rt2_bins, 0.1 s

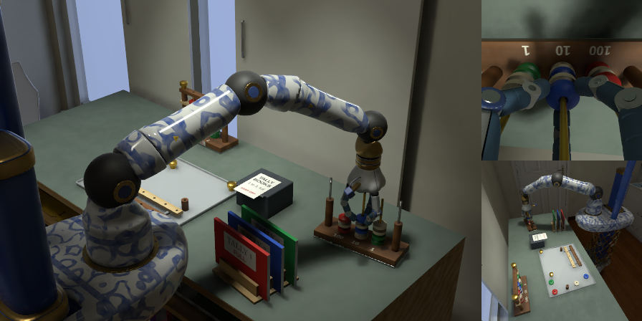R 633 -225 88, 1 0 -100, 38 93 0, 27, tips 0 -21 146, 20 11 147, -18 11 146. Base. Camera -578 -989 1029, 62 61 -49, 70 -72 -1

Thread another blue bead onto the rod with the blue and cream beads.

0 128 128 129 128 128 128 206 128 128 128 130 128 128 126 128 128 128 128 128
